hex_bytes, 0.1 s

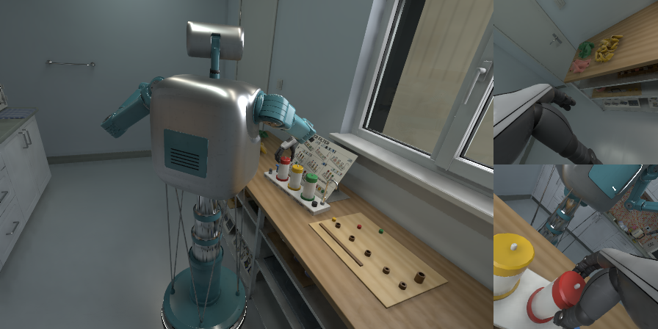R 271 590 1335, 0 100 -1, -94 0 -34, 67, tips 15 6 124, 24 87 126, 6 87 126. L -441 460 1458, 0 100 0, -38 0 -92, 96, tips 15 12 123, 21 -106 124, 4 -106 125. Base. Camera 741, 4 43 90, 100 -8 0

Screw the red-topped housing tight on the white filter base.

8008008007FD7FE80B5358068208008007E58008067DF800800800800800800800000800800800800800800800800800800800800
